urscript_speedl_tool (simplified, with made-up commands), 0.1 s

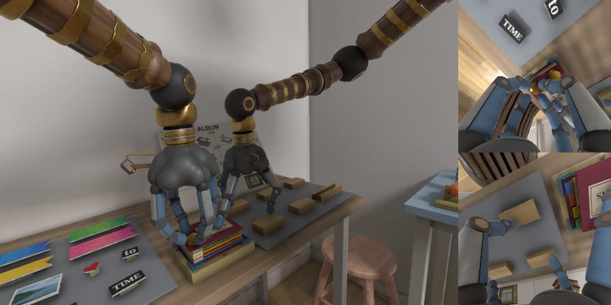R 36 268 574, 2 100 4, -85 0 53, 105, tips 0 -63 179, 152 0 151, 0 62 179, -146 0 158. L -94 233 393, 1 100 0, -67 1 74, 29, tips 0 24 178, 24 1 178, 0 -24 178, -24 0 178. Base. Camera 1125, -2 19 98, 100 8 0

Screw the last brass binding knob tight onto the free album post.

right: speedl(in_tool([-0.004, 0.003, 0.002, 0.00, 0.00, 0.00]), a=5)
right: rq_move(117)
right: set_thumb([0.000, 0.000, 0.000])
right: set_index([0.000, 0.000, 0.000])
right: set_middle([0.000, 0.000, 0.000])
right: set_ring([0.000, 0.000, 0.000])
left: speedl(in_tool([-0.006, 0.006, 0.002, -0.04, 0.01, -1.75]), a=5)
left: rq_move(213)
left: set_thumb([0.000, 0.013, 0.001])
left: set_index([0.000, 0.000, 0.000])
left: set_middle([0.000, -0.010, 0.007])
left: set_ring([0.000, 0.000, 0.000])
set_base([0.000, 0.000, 0.00])
